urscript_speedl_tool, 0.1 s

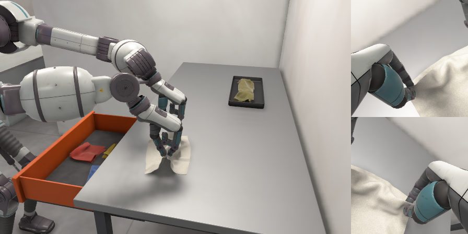R -29 501 770, 0 100 1, 100 0 -9, 0, tips 22 49 152, 25 69 153, 9 56 79. L -11 500 962, 0 100 -1, -99 0 11, 0, tips 22 -48 152, 25 -68 153, 9 -56 78. Base. Camera 1435, 0 44 90, 100 0 0

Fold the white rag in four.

speedl(in_tool([0.000, 0.000, 0.000, 0.00, 0.00, 0.00]), a=5) # right
rq_move(255) # right
set_thumb([0.000, 0.000, 0.000]) # right
set_index([0.000, 0.000, 0.000]) # right
set_middle([0.000, 0.000, 0.000]) # right
speedl(in_tool([0.000, 0.000, 0.000, 0.00, 0.00, 0.00]), a=5) # left
rq_move(255) # left
set_thumb([0.000, 0.000, 0.000]) # left
set_index([0.000, 0.000, 0.000]) # left
set_middle([0.000, 0.000, 0.000]) # left
set_base([0.000, 0.000, 0.00])
